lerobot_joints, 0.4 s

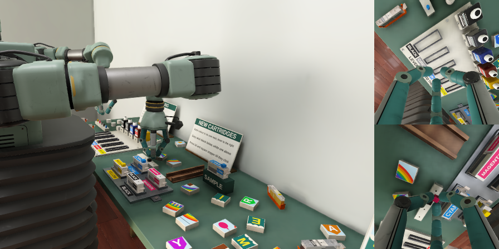R joints 95 12 -100 101 -116 96 60, 444 10 55, 0 0 -100, -100 1 0, 12, tips 0 -14 146, 12 7 146, -13 7 146. L joints 101 73 -93 118 -123 117 5, 396 383 129, 0 0 -100, 100 -2 0, 17, tips 0 16 147, 14 -8 147, -14 -9 146. Torso joints 267. Base. Camera 42 -746 390, 56 79 -26, 82 -56 5
{"right_j1.pos": 95.2, "right_j2.pos": 12.4, "right_j3.pos": -100.1, "right_j4.pos": 101.4, "right_j5.pos": -115.8, "right_j6.pos": 95.9, "right_j7.pos": 60.2, "right_grip.pos": 9, "right_thumb_x.pos": 0.0, "right_thumb_y.pos": -14.2, "right_thumb_z.pos": 145.8, "right_index_x.pos": 11.9, "right_index_y.pos": 6.6, "right_index_z.pos": 146.0, "right_middle_x.pos": -12.7, "right_middle_y.pos": 7.0, "right_middle_z.pos": 146.1, "left_j1.pos": 101.2, "left_j2.pos": 72.7, "left_j3.pos": -92.5, "left_j4.pos": 117.7, "left_j5.pos": -123.0, "left_j6.pos": 117.4, "left_j7.pos": 4.9, "left_grip.pos": 12, "left_thumb_x.pos": 0.0, "left_thumb_y.pos": 16.5, "left_thumb_z.pos": 146.7, "left_index_x.pos": 14.5, "left_index_y.pos": -8.3, "left_index_z.pos": 146.7, "left_middle_x.pos": -13.9, "left_middle_y.pos": -8.5, "left_middle_z.pos": 146.4, "t1.pos": 266.7, "forward.pos": 0.0, "left.pos": 0.0, "turn_left.pos": 0.0}

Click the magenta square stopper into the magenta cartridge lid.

{"right_j1.pos": 97.7, "right_j2.pos": 19.5, "right_j3.pos": -99.1, "right_j4.pos": 109.4, "right_j5.pos": -114.6, "right_j6.pos": 96.9, "right_j7.pos": 59.8, "right_grip.pos": 0, "right_thumb_x.pos": 0.0, "right_thumb_y.pos": -12.6, "right_thumb_z.pos": 145.0, "right_index_x.pos": 9.3, "right_index_y.pos": 5.1, "right_index_z.pos": 144.9, "right_middle_x.pos": -10.2, "right_middle_y.pos": 5.6, "right_middle_z.pos": 145.1, "left_j1.pos": 101.2, "left_j2.pos": 72.6, "left_j3.pos": -92.5, "left_j4.pos": 117.8, "left_j5.pos": -123.0, "left_j6.pos": 117.5, "left_j7.pos": 5.0, "left_grip.pos": 12, "left_thumb_x.pos": 0.0, "left_thumb_y.pos": 16.2, "left_thumb_z.pos": 146.6, "left_index_x.pos": 14.2, "left_index_y.pos": -8.6, "left_index_z.pos": 146.4, "left_middle_x.pos": -13.8, "left_middle_y.pos": -8.6, "left_middle_z.pos": 146.4, "t1.pos": 266.7, "forward.pos": 0.0, "left.pos": 0.0, "turn_left.pos": 0.0}
